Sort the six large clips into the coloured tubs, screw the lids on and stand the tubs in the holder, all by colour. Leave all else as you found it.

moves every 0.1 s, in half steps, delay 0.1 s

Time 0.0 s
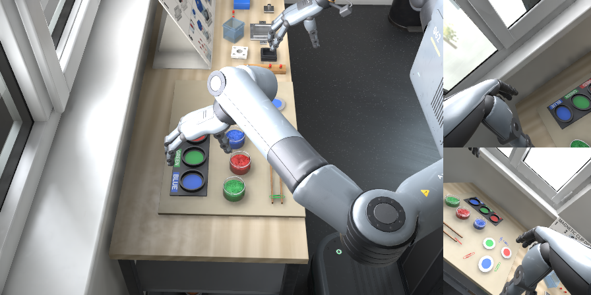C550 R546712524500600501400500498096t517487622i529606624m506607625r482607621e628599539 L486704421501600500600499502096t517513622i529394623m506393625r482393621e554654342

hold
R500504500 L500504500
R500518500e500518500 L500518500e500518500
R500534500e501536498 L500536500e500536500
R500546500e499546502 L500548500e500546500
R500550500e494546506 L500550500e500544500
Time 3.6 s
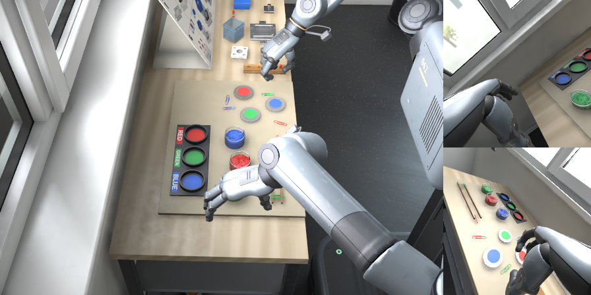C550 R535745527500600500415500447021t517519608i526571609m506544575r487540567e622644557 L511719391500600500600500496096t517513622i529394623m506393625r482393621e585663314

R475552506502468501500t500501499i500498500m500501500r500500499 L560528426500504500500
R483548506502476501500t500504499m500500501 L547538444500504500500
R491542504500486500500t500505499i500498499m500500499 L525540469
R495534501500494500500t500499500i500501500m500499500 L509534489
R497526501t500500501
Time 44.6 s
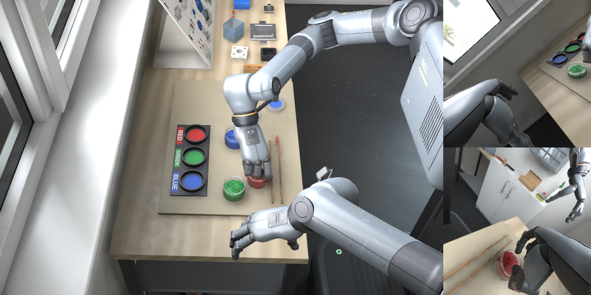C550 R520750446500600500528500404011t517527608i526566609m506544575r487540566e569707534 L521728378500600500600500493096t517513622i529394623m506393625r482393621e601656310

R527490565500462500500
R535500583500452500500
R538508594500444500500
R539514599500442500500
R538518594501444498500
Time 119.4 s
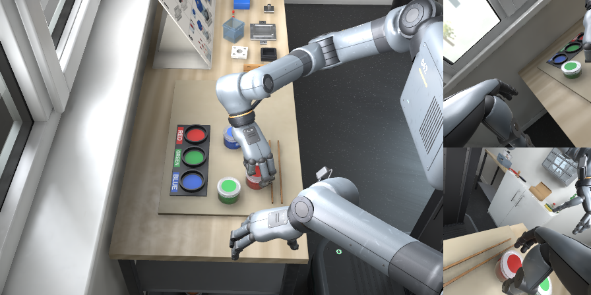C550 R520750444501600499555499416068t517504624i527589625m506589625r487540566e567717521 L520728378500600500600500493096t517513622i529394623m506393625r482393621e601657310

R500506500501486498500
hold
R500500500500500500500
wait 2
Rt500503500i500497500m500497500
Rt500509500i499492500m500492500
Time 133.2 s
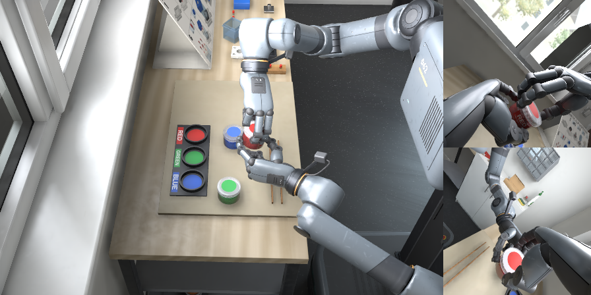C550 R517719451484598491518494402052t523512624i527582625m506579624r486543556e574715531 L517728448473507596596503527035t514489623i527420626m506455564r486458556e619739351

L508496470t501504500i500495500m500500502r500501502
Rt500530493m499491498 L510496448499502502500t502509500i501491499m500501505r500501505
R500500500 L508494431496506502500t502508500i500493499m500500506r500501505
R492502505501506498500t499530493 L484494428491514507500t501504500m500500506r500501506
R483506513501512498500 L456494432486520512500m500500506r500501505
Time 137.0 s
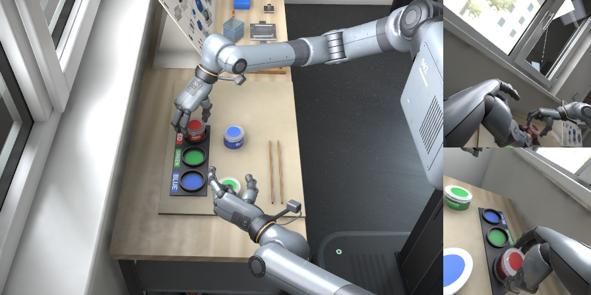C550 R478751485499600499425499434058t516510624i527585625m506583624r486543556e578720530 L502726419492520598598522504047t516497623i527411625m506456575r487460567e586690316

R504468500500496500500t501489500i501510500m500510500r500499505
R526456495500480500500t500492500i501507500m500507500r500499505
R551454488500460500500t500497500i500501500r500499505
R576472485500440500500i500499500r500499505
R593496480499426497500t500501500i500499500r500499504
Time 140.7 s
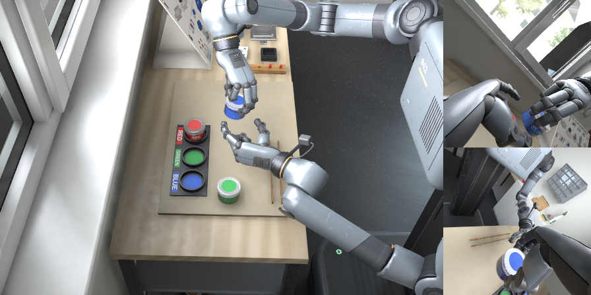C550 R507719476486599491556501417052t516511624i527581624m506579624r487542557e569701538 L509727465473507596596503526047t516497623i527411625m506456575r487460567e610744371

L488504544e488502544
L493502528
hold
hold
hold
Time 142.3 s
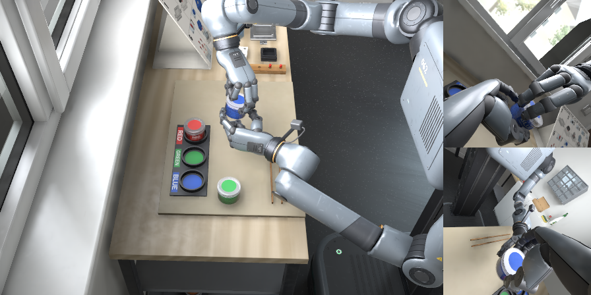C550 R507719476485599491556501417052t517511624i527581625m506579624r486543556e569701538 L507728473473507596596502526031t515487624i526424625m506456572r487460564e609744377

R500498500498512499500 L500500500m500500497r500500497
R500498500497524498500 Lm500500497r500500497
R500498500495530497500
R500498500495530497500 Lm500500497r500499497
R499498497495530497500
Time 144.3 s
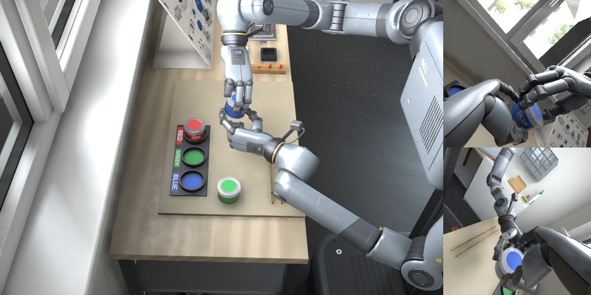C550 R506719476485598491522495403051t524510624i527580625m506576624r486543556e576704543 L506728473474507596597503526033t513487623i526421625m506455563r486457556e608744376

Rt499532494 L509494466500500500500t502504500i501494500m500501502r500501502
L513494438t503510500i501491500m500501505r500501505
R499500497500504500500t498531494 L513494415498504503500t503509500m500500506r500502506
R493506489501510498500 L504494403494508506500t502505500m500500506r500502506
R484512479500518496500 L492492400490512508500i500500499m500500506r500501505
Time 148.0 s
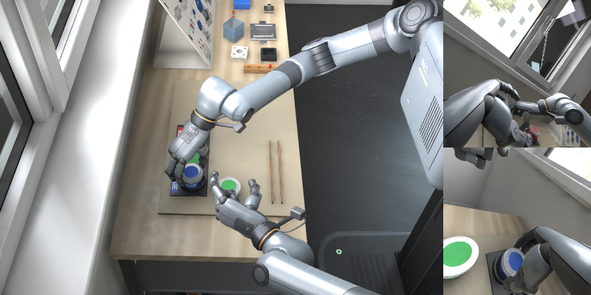C550 R477751444499600499425499434057t516508624i527583625m506581625r486543556e564717516 L504723410493520598598521502047t517497623i527411625m506457574r487460567e589678313

R505470499500496500500t501492500i501509500m500511500r500499505 L505524484
R521456492500482500500t500494500r500500506 L500514496
R543452481500466500500t500498500i500503500m500504500r500499505 L500504500
R568470471500446500500r500499505
R587494463501432498500t500501500r500498504
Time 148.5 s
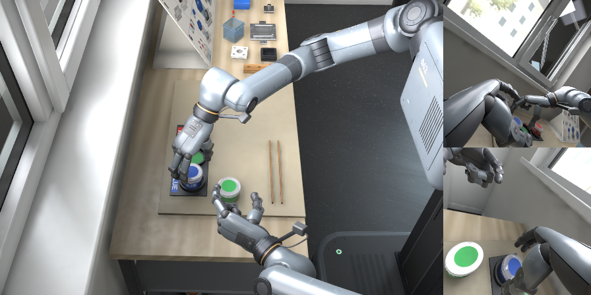C550 R483742441499600499438498422075t517501624i528592625m506592625r487541563e563714519 L505726407494520598598521502047t517497623i527411625m506457574r487460567e589679313

R586510465501432498500
R571516470500440500500
R546524481501462498500
R522528490499482497500
R509520496
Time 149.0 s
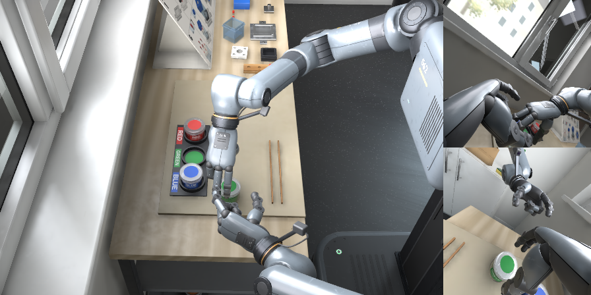C550 R501746433500600500482500402074t517501624i528592625m506592625r487540566e564714519 L505726407494520598598521502047t517497623i527411625m506457574r487460567e589679313

hold
R500500500500500500500
hold
R500502500t500503500i500498500m500497500
R500518500499500502500t500508500i499492500m500492500
R500532500499498502500t500512500i499488500m500488500
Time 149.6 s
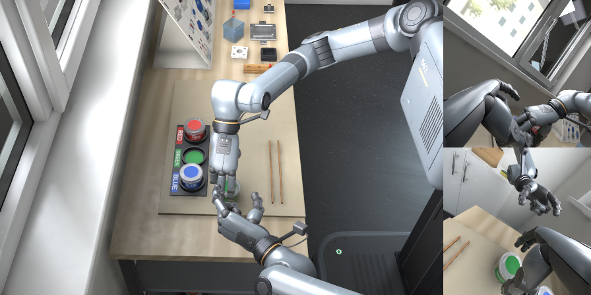C550 R501749433500600499484499401068t517504624i527589625m506589625r487540566e565715519 L505726407494520598598521502047t517497623i527411625m506457574r487460567e589679313

R500524500t500512500i499489500m500488500
Rt500501500i500499500m500500499
Rt500506500i500498500m500498499r500500499
Rt501517498i500493499m500493498r500500497
Rt502527496i499488499m500488498
Rt502525496r500500497
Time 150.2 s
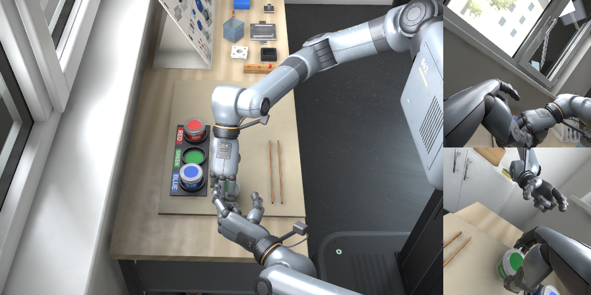C550 R501752433500600499485499401053t517512624i527582625m506582624r487540564e565716519 L505726407494520598598521502047t517497623i527411625m506457574r487460567e589679313

Rt502527495i499485498m500486497r500500497
R500498500r500500497
R500484500500498500500r500500497
R500464500500494500500 L502500501
R501436505501486503500r500501497 L507500511505494496500
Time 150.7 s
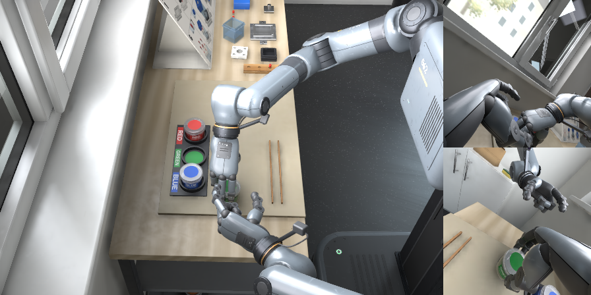C550 R501750433500600499486499401052t516512624i527581625m506581624r487540560e564714519 L505726407494520598598521502047t517497623i527411625m506457574r487460567e589679313

R502414513500474504500 L513500526511486490500
R504408537501452510500 L520500553516476484500e528570503
R504414560500434516500r500501499 L520500572521470480500e543620518
R504422568499428518500 L508502586518476485500e542652543
R505432563497434517500 L491504590511484493500e532656572
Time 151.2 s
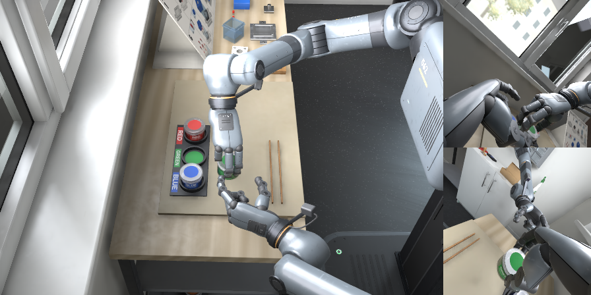C550 R502729442491600497526500403052t516512624i527581625m506581624r487541557e559703524 L509726419478510597597506521047t517497623i527411625m506457574r487460567e597703317

R502452548496450511500 L482506587506492497500e515630585
R501470531497466505500 L478508580e495592580
R501486514499484502500 L479506571e470548559
R500494504 L481504563e450512538
L486504552e453500525
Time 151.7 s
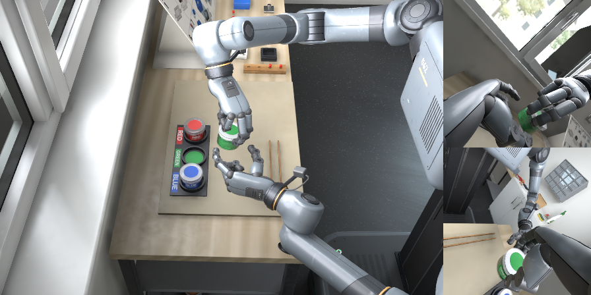C550 R502719451485598491556501417052t516512624i527581625m506581624r487542557e558699525 L504727441474507596597503526047t517497623i527411625m506457574r487460567e593723335

L489504538
L495502520
hold
hold
R501500498502498501500t503528494m500486497r500501499 Lt500496501i500505501
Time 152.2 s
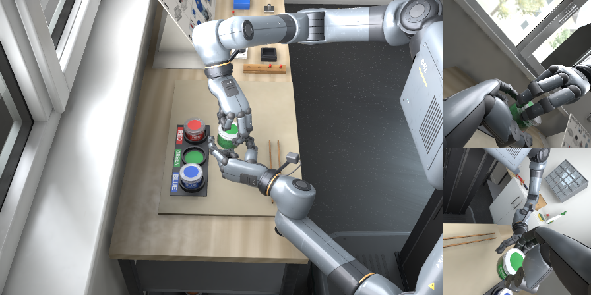C550 R502719451485598491556501417052t516512624i527581625m506581624r487542557e557699525 L502728448474507596596504526047t517497623i527411625m506457574r487460567e589724338

R500500500t503529494i499485498m500485497 Lt500490500i499510500e490490494
Lt500488500i499513500
Lt500490500i499512500
Lt500502500i500502500
Lt501491500i499510499m500500499r500500499
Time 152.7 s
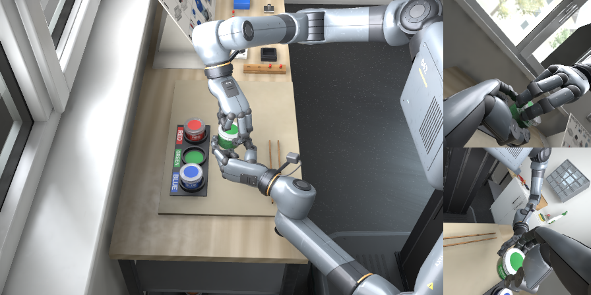C550 R502719451485599492557502418052t517512623i527581625m506581624r486543556e557699525 L502728448474507596596504526034t516490624i526422625m506457574r487460567e587722337

Lt502479498i499520496m500500497r500500497
Lt502471495i498527493
Lm500500497r500500497
R500498500498502499500 Lt504470493i498530491m500500497r500500497
R500498500498512499500 Lt505471494m500500497r500500497
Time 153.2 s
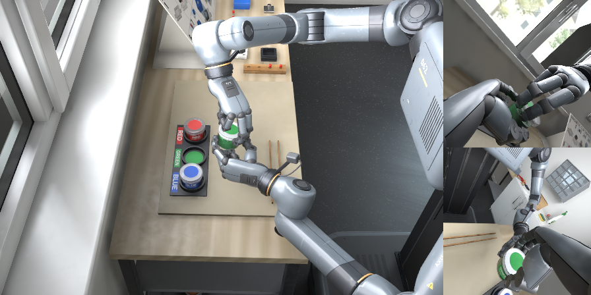C550 R502719451485599491556501417052t517512623i527581625m506581624r486543556e557699525 L502728448474507596597504526031t515487623i526422625m506457570r487460563e587722337

R500498500497524498500 Lm500500497r500500497
R500498500495530497500
R500498500495530497500 Lm500500497r500499497
R500498500495530497500t507530494
R500498500495532497500 L500500500500498500500
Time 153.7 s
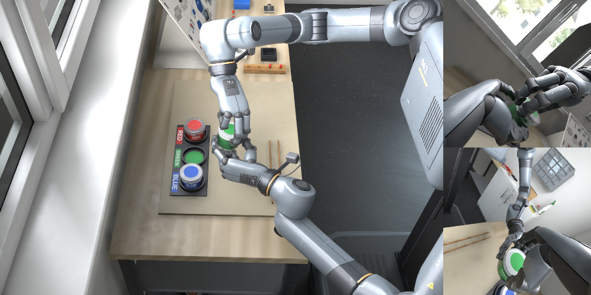C550 R503719451485599491535497406052t513513623i527581625m506581625r486543556e561702529 L502728448475507596597503525030t515486623i526422625m506456566r487459558e587722337

R500498500494532499500 Lm500499498r500499499
R499498502494532499500
R499498502497532498500t510530494
R498498499497530498500
R498500499497520498500
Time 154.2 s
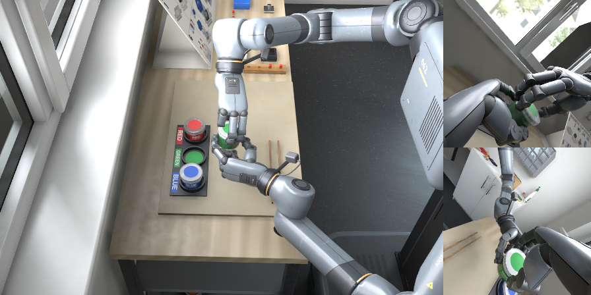C550 R502719451484598491509493401052t513513623i527581625m506581625r486543556e566704533 L502727448475507597597503525030t515485623i526422625m506455564r487458557e587722337

hold
Rt511530494
Lt506473495r500499499
R499498502500506500500t512530494i498484498
R500498500498510499500 L501498498502494501500
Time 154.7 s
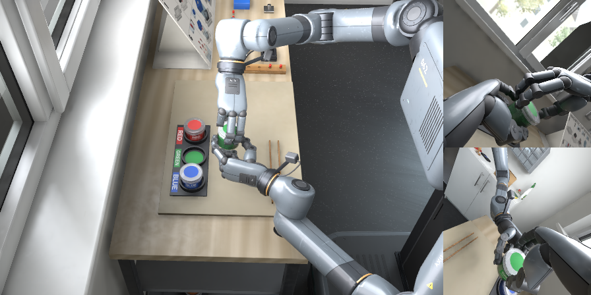C550 R502719451485598491506492401052t514512623i527581625m506581625r486543556e567705533 L502728448475508597597503524030t515485623i526422625m506455564r486457556e587722337

R502498501498516499500 L501498498502492501500
R502500501498518499500
R500500500496518500500
R500500500497516498500
R500500500498514499500 Lt507473495
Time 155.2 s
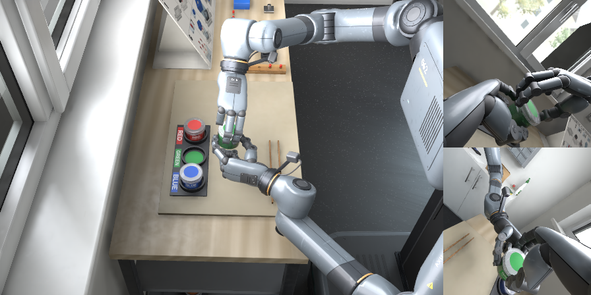C550 R502719451484598491495490401052t514512623i527581625m506581625r486543556e569706535 L502727448474507596597503526030t514485623i526422625m506455564r486457556e587722337

R500500500498512499500t513530494m499485497
hold
hold
Lt508473495i497531491
hold
L498500499
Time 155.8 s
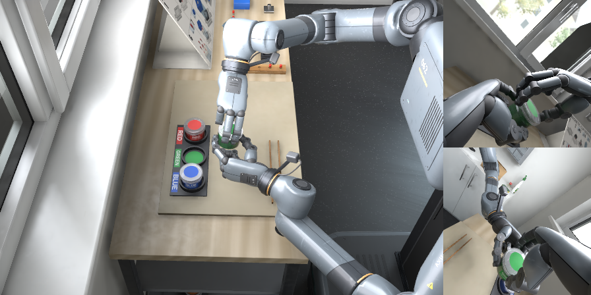C550 R502719451484598491492490401052t514512623i527581625m506581625r486543556e569706535 L502727448474507596597503525030t515485623i526422625m506455564r486457556e587722337

Rt514531494m499485497
hold
hold
R500500500502490501500 Lt504486499i498516497
R500500500503476502500 L499500497t500499500i500499500
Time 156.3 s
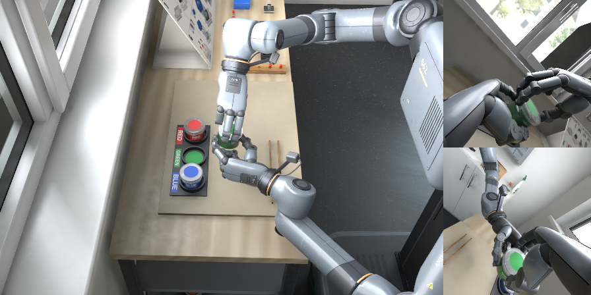C550 R502719451484598492497491400052t516512624i527581625m506580625r486543556e569705535 L502727448474507596597503526031t515486623i526422625m506455564r486457556e587722337

R501502498503476502500 L499500495t500501500
R504502498502484501500i498484498m499488497 L500500493502496501500t501500500i500498500
R504500498500490500500t502531493m499490497 L505496484t502500500i500497500
R503500499500496500500t499531493m499490497 L510496467t502499500i500496500
L513494438499502502500t503504500i501492500m500501504r500501504
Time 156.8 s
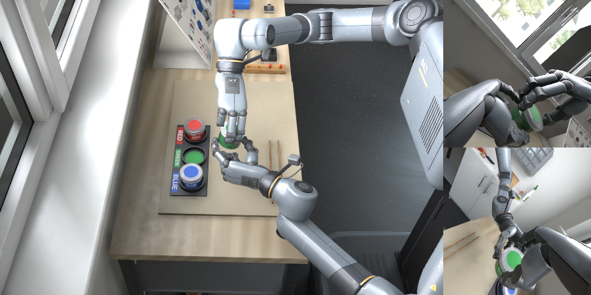C550 R502719451484598491512493401051t525512624i527582625m506578624r486543556e566704533 L503727444472506596596504528038t515491623i527419625m506455564r486457556e590721334

R500500500500504500500t498530494m499489498 L515494419494508506500t503507500i501491500m500500506r500501505e530446434
R494504503501510498500 L508496423488516509500t501506500m500500506r500501505e488396426
R485510505501514498500t498530494 L495498434484520511500t500502500i500498499m500500506r500501505e450358436
R478516510502520497500 L486498441483522513500m500500505r500501505e445358456
R463530520502540492500 L487498448485520514500r500501504
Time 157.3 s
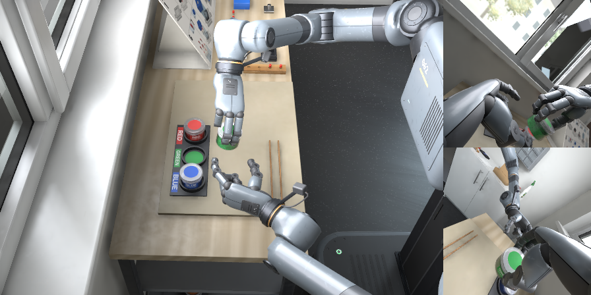C550 R500721452485599493501494400052t521512624i527582625m506579625r486543556e567704533 L503726425484514598598515514047t517497623i527411625m506456573r487459564e586695318

R446546529502562489500 L489498459487518511500m500500502
R434556533501576487500 L494498475491512507500
R429562535499584486500
R431566534496580486500t500530494m500487497
R440568532494570490500
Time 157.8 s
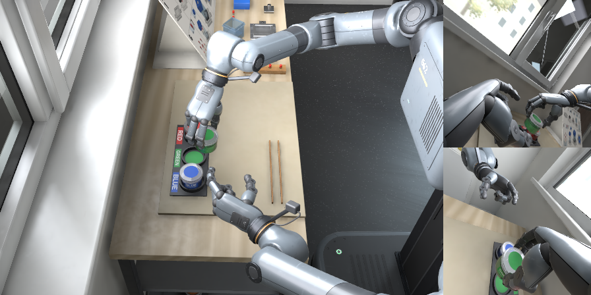C550 R483736461496600500438498422052t520512624i527582625m506579625r486543556e569709532 L502726419491519598598521504046t517497623i527411625m506456575r487460566e582684317

R460560521497548494500
R481546509499524497500
R495526504502510501500
R499508502
hold
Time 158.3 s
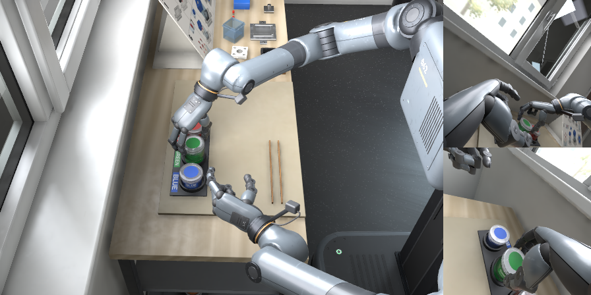C550 R478746464499600499421499439052t518512624i527582625m506580625r486543556e570714529 L502726419491519598598521504046t517497623i527411625m506456575r487460566e582684317

hold
hold
R500500500500498500500
Rt501530494m500487496 L503500499
hold
L502500501
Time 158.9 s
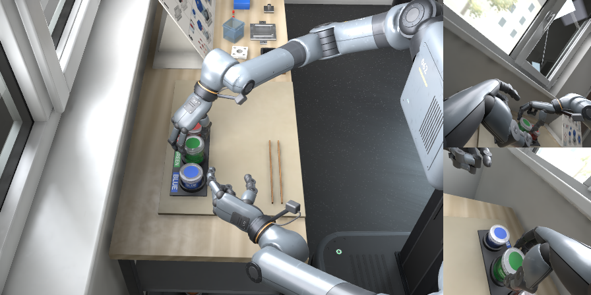C550 R478747464499600499422499438052t517513624i527582625m506580625r486543556e570713529 L502726419491519598598521504046t517497623i527411625m506456575r487460566e582684317

hold
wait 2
R500502500
R502514501
R502522501
R500522500
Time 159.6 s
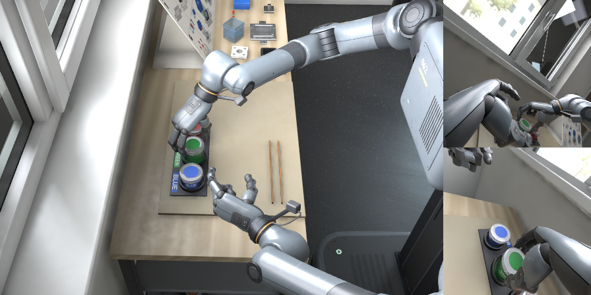C550 R478749464499600499422499438052t516513624i527582625m506580625r486543556e571714529 L502726419491519598598521504046t517497623i527411625m506456575r487460566e582684317

R500518500
R500514500
R500510500
hold
hold
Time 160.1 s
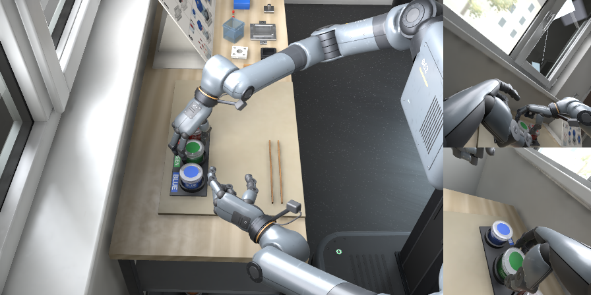C550 R477751464498600499422498438052t516512624i527582625m506580624r486543556e571715528 L502726419491519598598521504046t517497623i527411625m506456575r487460566e582684317

R502506501
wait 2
R500500500500500500500t502524496i499487499m500489498
Rt501509499i500495499m500496499
R500500500t500499500i500501500m500501500
Rt500499500i500501500m500501500
Rt500499500i500502500m500502500
R502498501t500499500i500502500m500502500
R502486501t500495500i500505500m500505500r500500501
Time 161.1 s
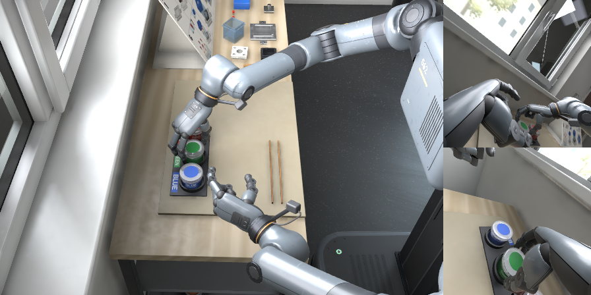C550 R478751464498600499422498438058t516510624i527584625m506583625r486543556e571715528 L502726419491519598598521504046t517497623i527411625m506456575r487460566e582684317

R502470501t500490500i501509500m500510500r500499505
R512448507t501492500i501508500r500499506
R525432517i500503500m500504500r500499505
R546430529499500497500t500499500m500501500r500499505
R563434542r500499504
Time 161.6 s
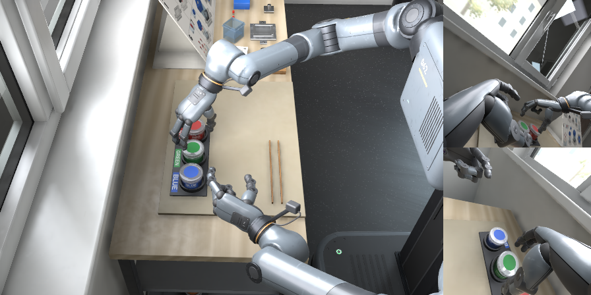C550 R483737468499600499421498438075t517501624i528593625m506592625r487541563e573711534 L502726419491519598598521504046t517497623i527411625m506456575r487460566e582684317

R576444549t500501500r500499504
R580454549501500498500
R577462547
R566470541
R549486531502500497500
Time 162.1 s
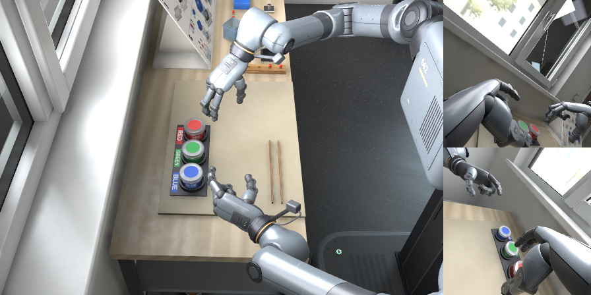C550 R503725480499600499421499438074t517502624i528592625m506592625r487540567e589707548 L502726419492519598598521504046t517497623i527411625m506456575r487460566e582684317

R531498518
R514502508
hold
hold
hold
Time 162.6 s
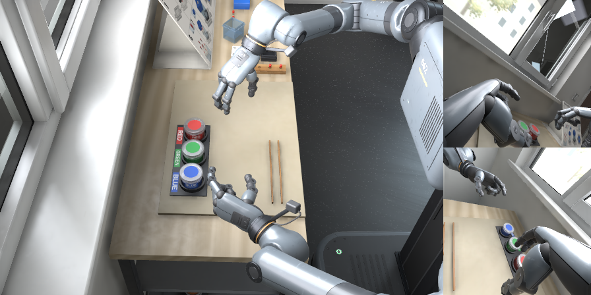C550 R507725482500600500421500438074t517502624i528592625m506592625r487540567e592706550 L502726419491519598598521504046t517497623i527411625m506456575r487460566e582684317

hold
hold
hold
hold
hold
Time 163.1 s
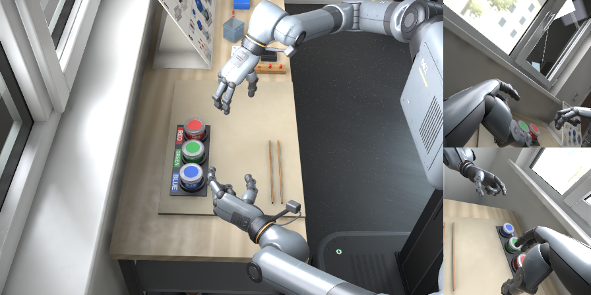C550 R507725482500600500421500438074t517502624i528592625m506592625r487540567e592706550 L502726419491519598598521504046t517497623i527411625m506456575r487460566e582684317

hold
hold
hold
hold
hold
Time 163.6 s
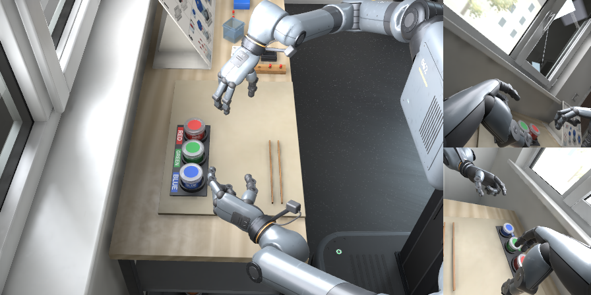C550 R507725482500600500421500438074t517502624i528592625m506592625r487540567e592706550 L502726419491519598598521504046t517497623i527411625m506456575r487460566e582684317

done
